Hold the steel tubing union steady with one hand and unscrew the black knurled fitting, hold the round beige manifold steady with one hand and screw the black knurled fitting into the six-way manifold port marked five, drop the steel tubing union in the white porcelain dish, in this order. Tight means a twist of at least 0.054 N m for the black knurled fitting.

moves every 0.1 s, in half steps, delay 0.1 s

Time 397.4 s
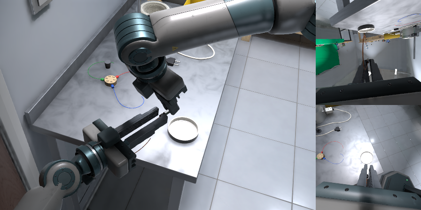C546 R517642384532591528566500425010e579565372 L511642380575500566434498575020e426659259

L504498500594500580500e531536502
L502498499603500587500
L502498499604500589500
L502498499605500591500e531534502
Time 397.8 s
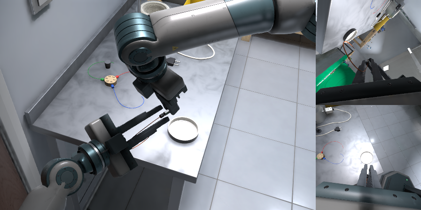C546 R517642384532591528566500425010e579565372 L512642380575500566451433556020e430664260

L502498499605498591500
L502498499600500586500
L502498499570500560500
L504498498536500530500
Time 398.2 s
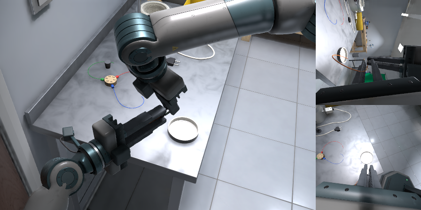C546 R517642384532591528566500425010e579565372 L512642380575500566502400498020e436671260

hold
hold
hold
hold
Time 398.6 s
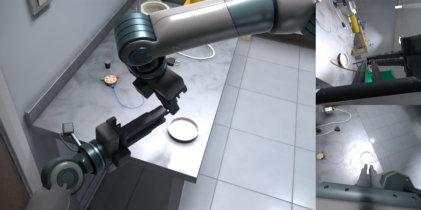C546 R517642384532591528566500425010e579565372 L512642380575500566506400493020e437671260

hold
hold
L501500497503500503500
L503500497511500511500e498500501
L505502496524500521500
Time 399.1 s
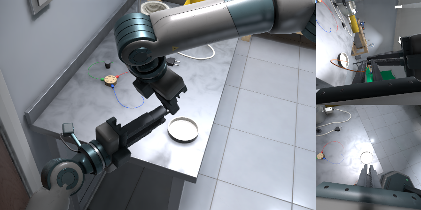C546 R517642384532591528566500425010e579565372 L512642380575500566507401492020e437671260

R502498499 L506500498530500526500
L504500498533500528500
L502498499524500521500
hold
